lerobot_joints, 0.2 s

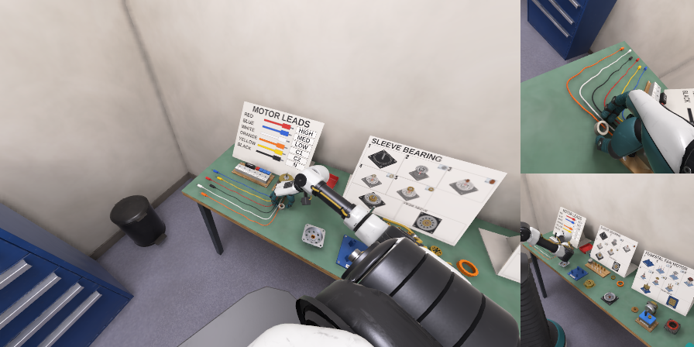R joints -3 45 96 68 -62 -41, 408 -401 23, -1 0 -100, 78 63 -1, 32, tips 15 25 124, 24 71 125, 6 71 125, -10 40 66, -21 39 59. Torso joints 404. Base. Head -34 45. Camera 62 -51 708, 58 -39 -72, -56 -83 0
{"j1.pos": -2.6, "j2.pos": 45.4, "j3.pos": 95.5, "j4.pos": 68.3, "j5.pos": -61.6, "j6.pos": -41.0, "grip.pos": 33, "thumb_x.pos": 15.2, "thumb_y.pos": 24.6, "thumb_z.pos": 124.1, "index_x.pos": 23.8, "index_y.pos": 71.4, "index_z.pos": 125.1, "middle_x.pos": 6.2, "middle_y.pos": 71.3, "middle_z.pos": 125.0, "ring_x.pos": -10.1, "ring_y.pos": 40.0, "ring_z.pos": 65.6, "little_x.pos": -21.4, "little_y.pos": 39.1, "little_z.pos": 59.1, "t1.pos": 403.6, "forward.pos": 0.0, "left.pos": 0.0, "turn_left.pos": 0.0, "pan.pos": -34.0, "tilt.pos": 45.0}

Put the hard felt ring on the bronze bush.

{"j1.pos": -2.5, "j2.pos": 44.9, "j3.pos": 95.2, "j4.pos": 67.9, "j5.pos": -61.5, "j6.pos": -41.4, "grip.pos": 34, "thumb_x.pos": 15.2, "thumb_y.pos": 22.6, "thumb_z.pos": 124.1, "index_x.pos": 23.8, "index_y.pos": 70.1, "index_z.pos": 125.1, "middle_x.pos": 6.2, "middle_y.pos": 70.2, "middle_z.pos": 125.0, "ring_x.pos": -10.1, "ring_y.pos": 40.0, "ring_z.pos": 66.6, "little_x.pos": -21.4, "little_y.pos": 39.1, "little_z.pos": 60.1, "t1.pos": 403.6, "forward.pos": 0.0, "left.pos": 0.0, "turn_left.pos": 0.0, "pan.pos": -34.0, "tilt.pos": 45.0}
